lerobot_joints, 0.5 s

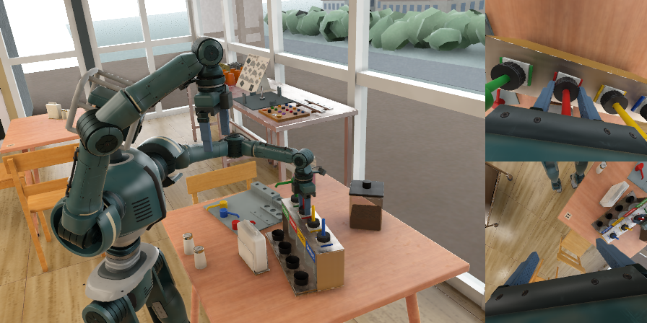R joints 155 7 -125 52 -27 115 -141, 406 -94 1466, 0 0 -100, 0 100 0, 110. L joints 78 57 -79 76 84 -89 -129, 524 399 1003, 0 0 -100, 54 -84 0, 43. Torso joints 481. Base. Camera 788 -996 1804, -31 87 -38, 95 30 -8
{"right_j1.pos": 154.6, "right_j2.pos": 7.2, "right_j3.pos": -125.3, "right_j4.pos": 52.3, "right_j5.pos": -27.3, "right_j6.pos": 115.0, "right_j7.pos": -141.4, "right_grip.pos": 100, "left_j1.pos": 77.6, "left_j2.pos": 56.6, "left_j3.pos": -79.2, "left_j4.pos": 75.7, "left_j5.pos": 83.6, "left_j6.pos": -88.7, "left_j7.pos": -128.9, "left_grip.pos": 39, "t1.pos": 481.4, "forward.pos": 0.0, "left.pos": 0.0, "turn_left.pos": 0.0}

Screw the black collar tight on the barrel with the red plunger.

{"right_j1.pos": 154.5, "right_j2.pos": 7.1, "right_j3.pos": -125.3, "right_j4.pos": 52.3, "right_j5.pos": -27.3, "right_j6.pos": 115.0, "right_j7.pos": -141.4, "right_grip.pos": 100, "left_j1.pos": 77.6, "left_j2.pos": 56.6, "left_j3.pos": -79.1, "left_j4.pos": 75.7, "left_j5.pos": 83.6, "left_j6.pos": -88.7, "left_j7.pos": -131.9, "left_grip.pos": 30, "t1.pos": 481.4, "forward.pos": -0.2, "left.pos": 0.0, "turn_left.pos": 0.0}
